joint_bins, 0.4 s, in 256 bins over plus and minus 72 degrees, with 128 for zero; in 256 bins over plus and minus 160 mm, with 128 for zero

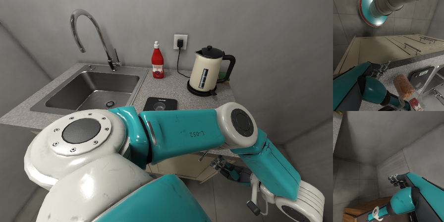R joints 95 58 -51 106 -107 103 -137, 358 -213 319, 0 1 -100, 100 -7 0, 63, tips 10 -8 81, 14 69 82, 3 70 83, -8 70 80, -19 69 68. L joints 80 -10 -116 68 86 -116 1, 260 53 83, -15 99 0, -3 -1 100, 63, tips 10 8 81, 14 -69 82, 3 -70 82, -9 -70 81, -19 -69 67. Torso joints 466. Head 54 49. Camera 75 60 444, 38 53 -76, 80 -59 0

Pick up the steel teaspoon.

128 128 128 128 128 128 128 255 128 128 128 128 128 128 128 128 128 128 128 128 128 128 128 124 127 125 122 124 131 124 208 128 117 129 128 137 129 128 138 129 128 137 128 128 135 131 128 128 128
